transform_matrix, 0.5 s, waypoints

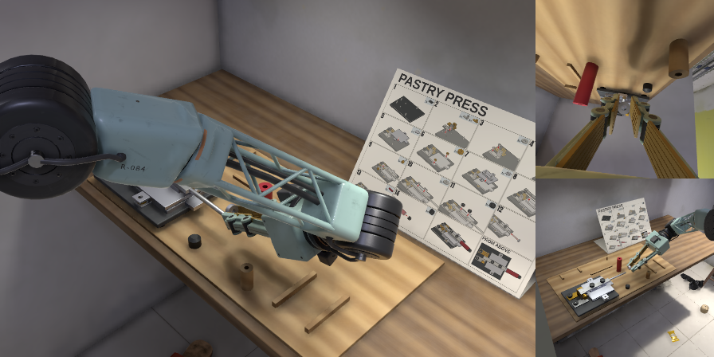R 965 -203 95, 3 87 -50, -100 1 -5, 24. Base. Camera 382 -864 844, 56 57 -60, 71 -70 0
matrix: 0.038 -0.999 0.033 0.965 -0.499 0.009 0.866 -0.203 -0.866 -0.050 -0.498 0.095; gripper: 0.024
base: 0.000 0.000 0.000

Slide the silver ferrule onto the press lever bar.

matrix: -0.003 -1.000 0.026 0.967 -0.342 0.025 0.939 -0.192 -0.940 -0.006 -0.342 0.072; gripper: 0.015
